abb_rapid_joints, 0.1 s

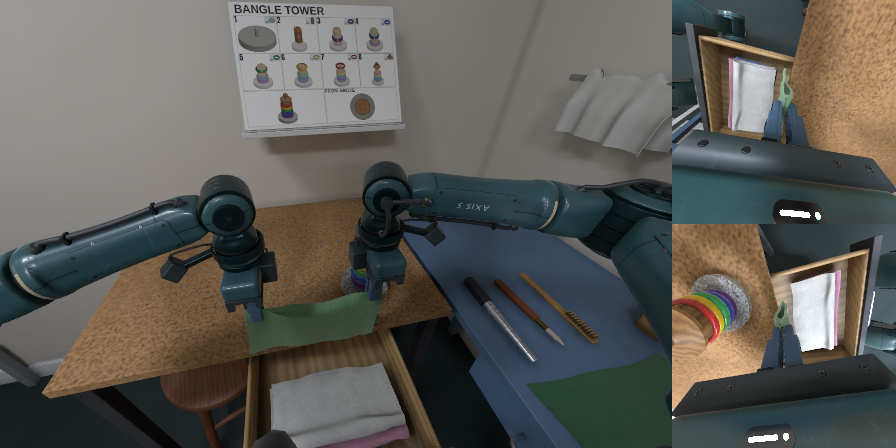R joints 88 43 -86 115 -90 93 -19, 404 -148 938, 0 0 -100, -100 -1 0, 4. L joints 80 25 -77 106 84 -101 170, 407 59 936, -1 0 -100, 100 1 -1, 7. Torso joints 359. Base. Head -12 35. Camera 115 -18 1304, 80 -17 -57, -21 -98 0
T_ROB_R: MoveAbsJ [88.4,43.0,-85.7,114.6,-89.7,93.3,-18.8], vmax, fine, tool0;
T_ROB_R: g_MoveTo 4.1;
T_ROB_L: MoveAbsJ [79.9,25.4,-76.6,106.4,84.1,-101.4,169.9], vmax, fine, tool0;
T_ROB_L: g_MoveTo 7.4;
Set_torso [358.7];
Set_base [0.0,0.0,0.0];
Set_head [-11.9,34.9];

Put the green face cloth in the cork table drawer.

T_ROB_R: MoveAbsJ [85.9,45.8,-87.1,117.5,-92.4,91.6,-18.6], vmax, fine, tool0;
T_ROB_R: g_MoveTo 0.0;
T_ROB_L: MoveAbsJ [77.4,24.0,-78.4,107.6,81.5,-99.6,172.2], vmax, fine, tool0;
T_ROB_L: g_MoveTo 6.8;
Set_base [0.0,0.1,0.0];
Set_head [-11.9,35.0];
